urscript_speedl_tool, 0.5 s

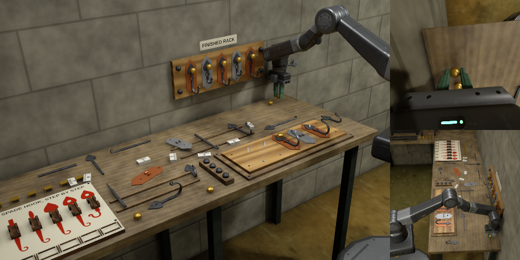R 377 735 1889, 0 100 0, 54 0 -84, 24. Base. Camera 1572, -2 43 90, 100 5 0

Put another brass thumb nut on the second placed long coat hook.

speedl(in_tool([-0.076, 0.171, -0.152, 0.00, 0.00, -0.98]), a=5)
rq_move(222)
set_base([0.000, 0.000, 0.000])
